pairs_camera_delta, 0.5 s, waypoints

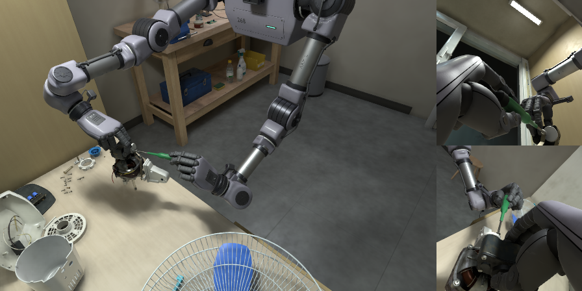R -287 13 844, 21 80 56, 89 8 -45, 37, tips 15 13 124, 22 64 125, 5 67 125, -12 43 55, -28 40 51. L -128 40 821, -95 -24 20, 6 50 87, 1, tips 15 -35 124, 21 -59 126, 5 -43 120, -12 -43 56, -28 -41 50. Base. Camera 797, -4 -76 -65

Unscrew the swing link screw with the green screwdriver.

R: position x=+2 y=+0 z=-4 rotation rx=-0.2 ry=+0.3 rz=-0.2 grip=-15 thumb thumb_x=+5 thumb_y=+36 thumb_z=-9 index index_x=+0 index_y=-11 index_z=-3 middle middle_x=-1 middle_y=-13 middle_z=-6 ring ring_x=+0 ring_y=-1 ring_z=+1 little little_x=+0 little_y=+0 little_z=+0 | L: position x=+10 y=+1 z=-4 rotation rx=-13.9 ry=-1.7 rz=+3.3 grip=-1 thumb thumb_x=+7 thumb_y=-22 thumb_z=-8 index index_x=-2 index_y=+25 index_z=-11 middle middle_x=+0 middle_y=+1 middle_z=+0 ring ring_x=+0 ring_y=+0 ring_z=+0 little little_x=+0 little_y=+0 little_z=+0 | base forward=+0 left=+0 turn_left=+0.0
